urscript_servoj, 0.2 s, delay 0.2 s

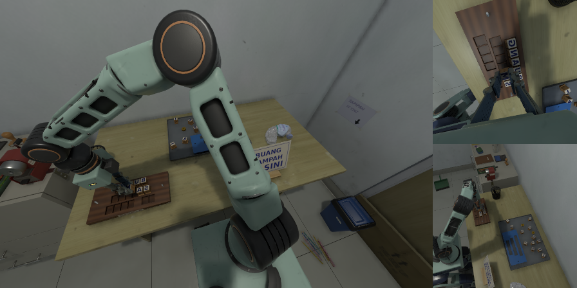R joints -13 38 60 104 -42 66 -1, 309 371 92, 7 -10 -99, 100 1 7, 21. Torso joints 221. Base. Camera -6 114 603, 63 -18 -76, -28 -96 0
servoj([-0.2205, 0.6644, 1.0478, 1.8162, -0.7397, 1.1523, -0.0180])
rq_move(216)
set_torso([0.221])
set_base([0.000, 0.000, 0.0000])

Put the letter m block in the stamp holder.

servoj([-0.2241, 0.6683, 1.0428, 1.8219, -0.7468, 1.1426, -0.0127])
rq_move(255)
